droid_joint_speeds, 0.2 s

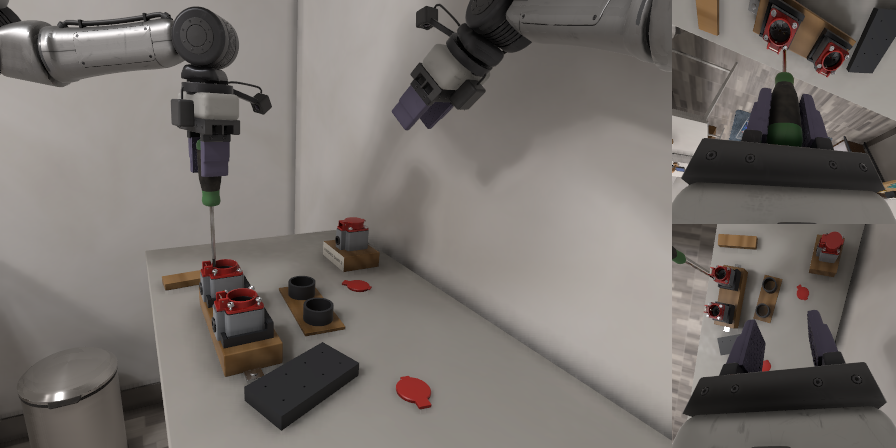R joints -19 37 -16 132 50 -62 -34, 294 -176 346, 29 60 -74, 91 -42 1, 50. L joints 5 33 -69 127 17 -99 44, 170 105 261, -3 2 -100, -51 -86 0, 29. Torso joints 692. Base. Camera -353 -271 372, 91 30 -30, 33 -94 4

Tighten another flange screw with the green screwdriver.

[0.00, 0.00, 0.00, 0.00, 0.00, 0.00, 0.00, 0.47, -0.63, -0.24, 0.72, 0.01, -0.31, -0.08, 1.58, 1.00, 0.000, 0.000, 0.000, 0.00]
